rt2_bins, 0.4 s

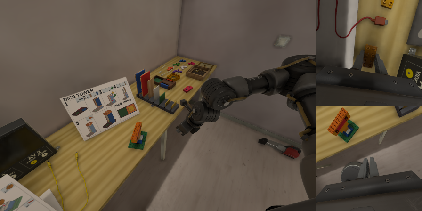R 479 -184 202, 35 24 -91, 55 -83 0, 6. L 324 616 33, -16 19 -97, 76 65 0, 30. Base. Camera 133 -14 702, 73 -13 -67, -18 -98 0

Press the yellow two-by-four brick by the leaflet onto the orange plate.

0 128 128 128 128 128 128 236 152 126 183 125 122 91 255 128 128 128
